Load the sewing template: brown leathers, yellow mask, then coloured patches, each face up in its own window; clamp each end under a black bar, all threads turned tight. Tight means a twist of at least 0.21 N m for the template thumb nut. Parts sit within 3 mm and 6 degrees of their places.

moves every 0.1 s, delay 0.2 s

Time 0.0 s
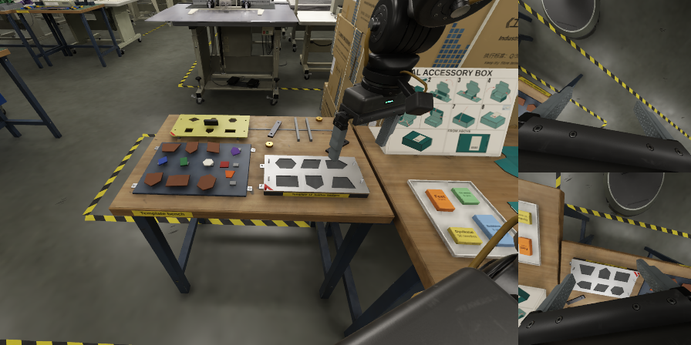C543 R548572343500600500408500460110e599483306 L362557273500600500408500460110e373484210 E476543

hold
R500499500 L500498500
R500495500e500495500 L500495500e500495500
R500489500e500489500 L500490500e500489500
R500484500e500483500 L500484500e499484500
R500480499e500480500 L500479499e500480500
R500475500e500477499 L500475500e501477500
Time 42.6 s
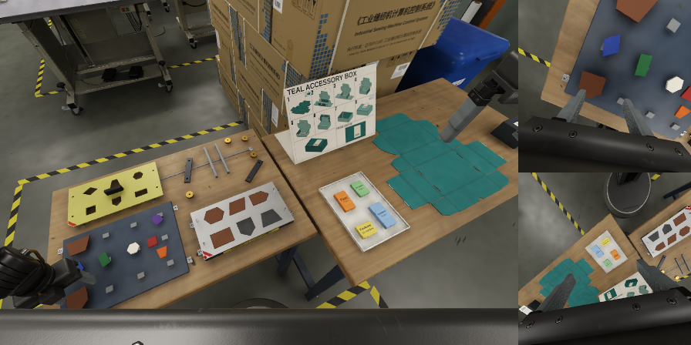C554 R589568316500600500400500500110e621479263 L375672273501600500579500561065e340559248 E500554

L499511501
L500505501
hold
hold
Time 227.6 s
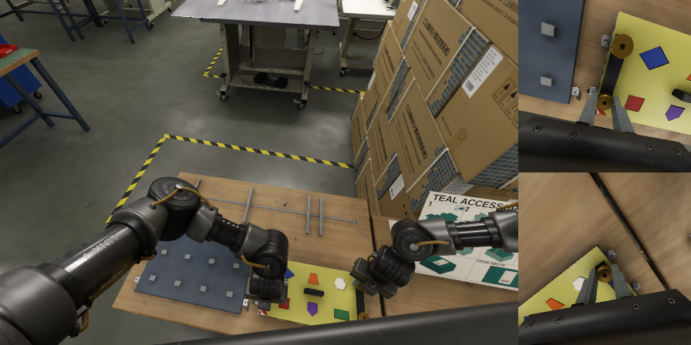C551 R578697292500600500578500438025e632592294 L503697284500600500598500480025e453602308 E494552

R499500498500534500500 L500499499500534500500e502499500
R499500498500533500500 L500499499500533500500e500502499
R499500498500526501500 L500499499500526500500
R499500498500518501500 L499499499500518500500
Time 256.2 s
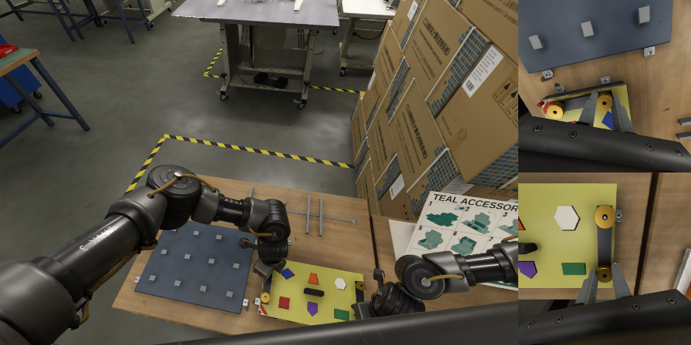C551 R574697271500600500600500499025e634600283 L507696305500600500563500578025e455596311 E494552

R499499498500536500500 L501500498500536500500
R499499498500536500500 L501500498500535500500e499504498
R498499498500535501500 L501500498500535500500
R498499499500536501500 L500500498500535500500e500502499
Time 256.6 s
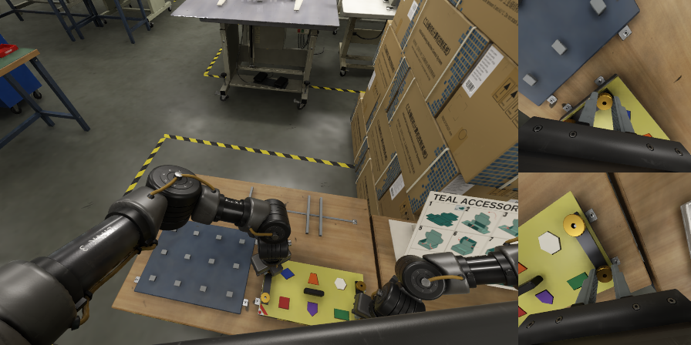C552 R574697271500600500587500452025e634601281 L507696305500600500592500539025e455596311 E494552

R498499499500535501500 L500500498500536500500e500501500
R498499499500535500500 L500500498500535500500e499503499
R498499499500536500500 L500499498500536500500e500501499
R498499499500536501500 L500499498500535500500
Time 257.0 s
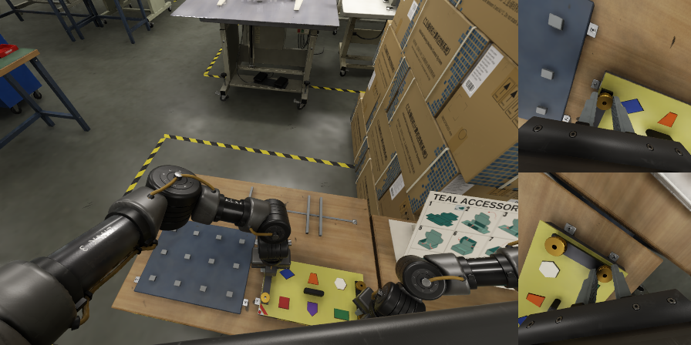C551 R574696271500600500554500416025e634601280 L507696305500600500600500490025e455596311 E494552

R498499499500534501500e500500499 L500499498500534500500e500501499
R498499499500527501500 L500499498500527500500
R499500499500499500500 L499500499500499500500e500500500
hold
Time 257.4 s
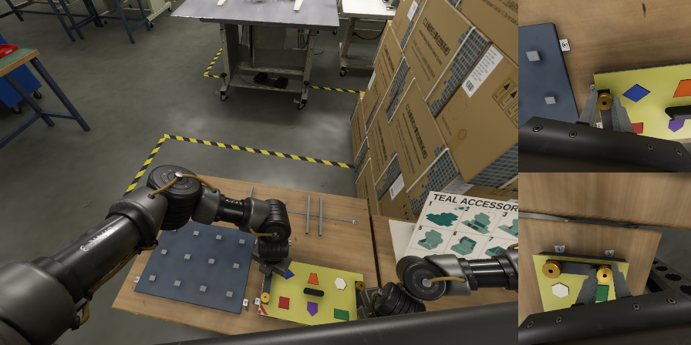C551 R574697271500600500510500401025e635602279 L507696305500600500584500446025e455596311 E494552

hold
hold
hold
L499500499500511500500e499500500
L499500499500524500500e499500500
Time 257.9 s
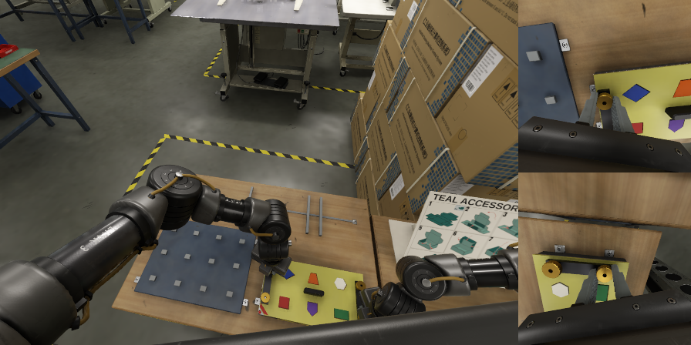C551 R574697271500600500515500401025e635602279 L507697305500600500586500450025e455596311 E494552

L499500499500532500500e498503499
L499500500500532500500e498503499
L499500500500525500500
R500500500 L499500500500517500500
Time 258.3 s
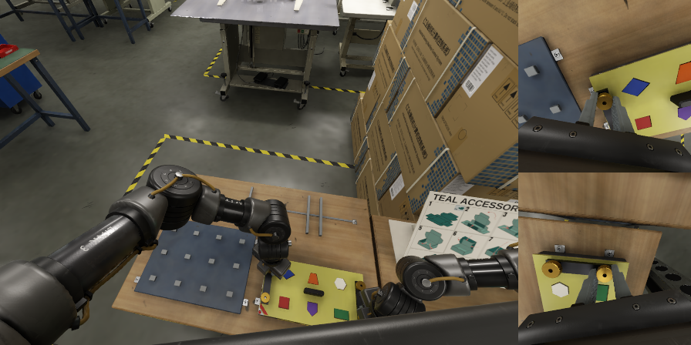C551 R574697271500600500515500401025e635602279 L507697305500600500570500429025e455596311 E494552

R500500500500500500500 L500500500500498500500
hold
hold
hold
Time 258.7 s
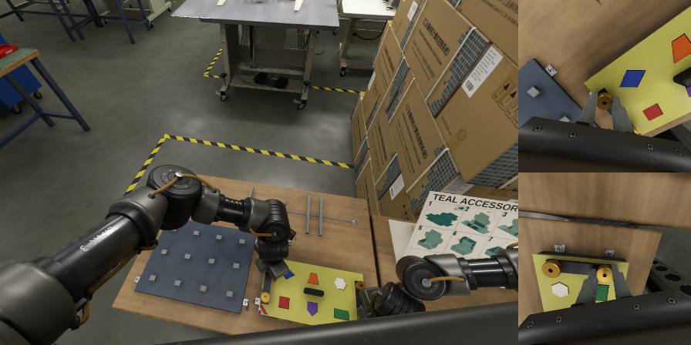C551 R574697271500600500515500401025e635602280 L507697305500600500554500416025e455596311 E494552

hold
R500500500500500500515 L500500500500499500515
hold
hold
hold
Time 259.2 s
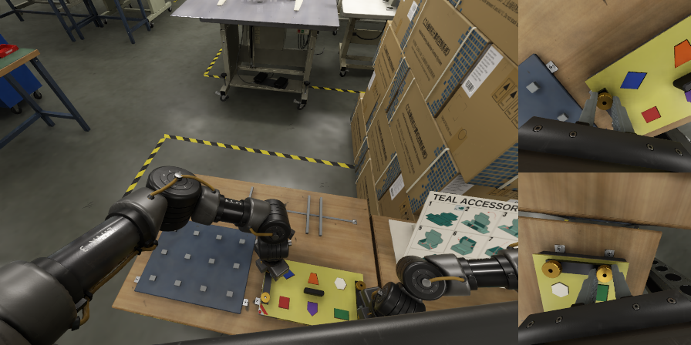C551 R574697271500600500515500401030e635602279 L507697305500600500557500418025e455597311 E494552

R500499500 L500499500
R500493500 L500493500
R500487501 L499487498
R501482511500499500500 L497482488
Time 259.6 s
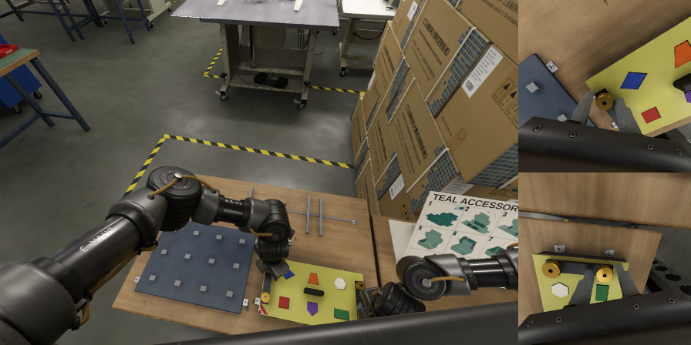C551 R574697271500600500515500401040e635602279 L507697305500600500558500418040e455597311 E494552

R503482525 L495482474
R506487540500498500500 L492487459
R508494548 L491495452
R508505541500498500500 L493506458
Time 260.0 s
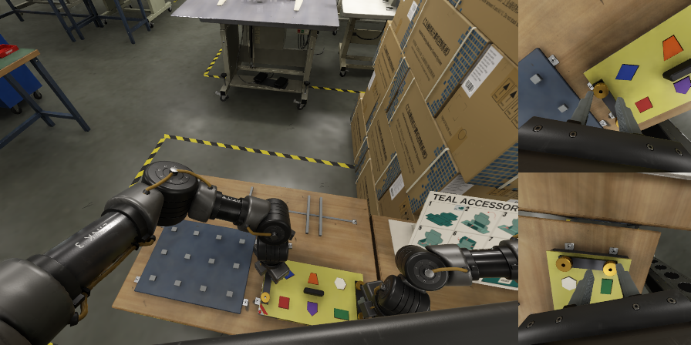C551 R575691275500600500516500401040e635598283 L507690300501600500558500418040e453594312 E494552

R505515527 L496515472
R502519512 L497519486
R500516504 L499517496
R500510500 L499510500
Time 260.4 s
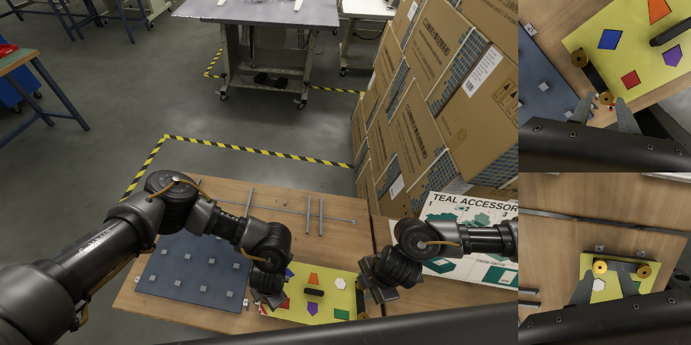C551 R578692291500600500518500402040e635595287 L504692285501600500558500418040e453600309 E494552

L499504501
hold
hold
hold
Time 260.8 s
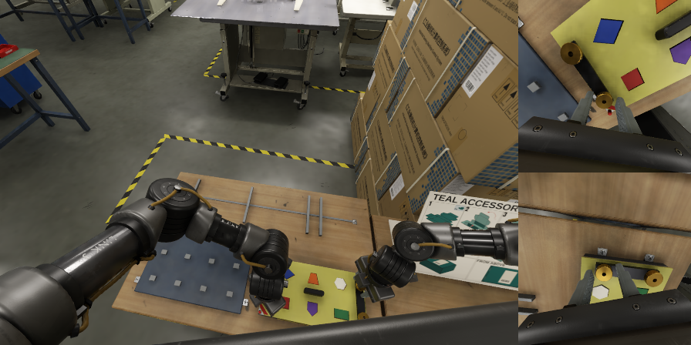C551 R578696292500600500518500402040e634597287 L503696283500600500558500418040e453602308 E494552

L501500500
R500500500500500500474 L501500500500500500474
hold
R501500500
hold
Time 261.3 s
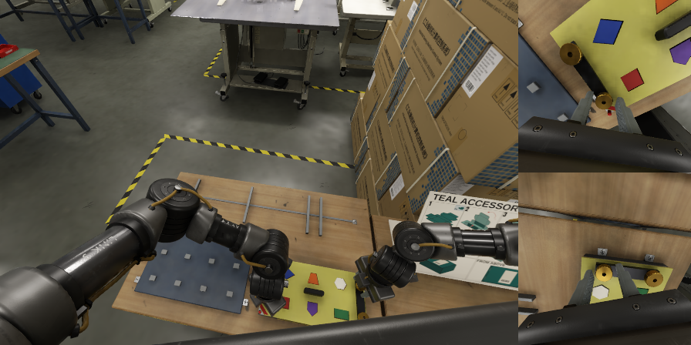C551 R578696292500600500518500402034e634597287 L504696284500600500558500418040e453602308 E494552

L500500500
hold
R500500500500501499500 L500500499500501500500
R500500500500507499500 L500500499500507500500
R500500500500513500500 L500500499500513500500
